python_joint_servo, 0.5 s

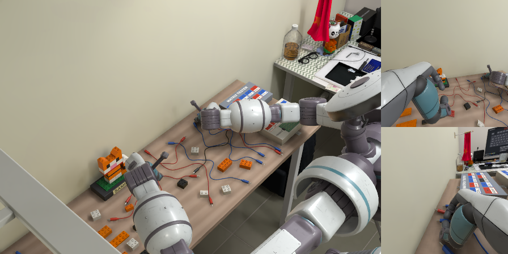R joints 83 24 -66 84 5 -102 150, 903 -161 0, 65 -1 -76, -2 -100 0, 0, tips 24 45 133, 27 70 135, 8 55 79. L joints 60 92 -27 115 107 -46 30, 637 398 278, 0 -58 -82, -100 0 0, 8, tips 25 -38 133, 26 -78 135, 9 -54 93. Torso joints 422. Camera -244 1157 1560, 50 -54 -68, -74 -67 -1
right.servo_j([1.447, 0.413, -1.157, 1.459, 0.087, -1.775, 2.617])
right.gripper.move(0.000)
right.move_thumb(0.024, 0.045, 0.133)
right.move_index(0.027, 0.070, 0.135)
right.move_middle(0.008, 0.055, 0.079)
left.servo_j([1.046, 1.598, -0.467, 2.002, 1.874, -0.802, 0.531])
left.gripper.move(0.008)
left.move_thumb(0.025, -0.038, 0.133)
left.move_index(0.026, -0.078, 0.135)
left.move_middle(0.009, -0.054, 0.093)
torso.move(0.422)

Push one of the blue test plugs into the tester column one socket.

right.servo_j([1.475, 0.422, -1.152, 1.491, 0.109, -1.809, 2.600])
right.move_thumb(0.025, 0.049, 0.132)
right.move_index(0.028, 0.066, 0.133)
left.move_thumb(0.024, -0.037, 0.133)
left.move_index(0.026, -0.078, 0.136)
left.move_middle(0.008, -0.054, 0.094)
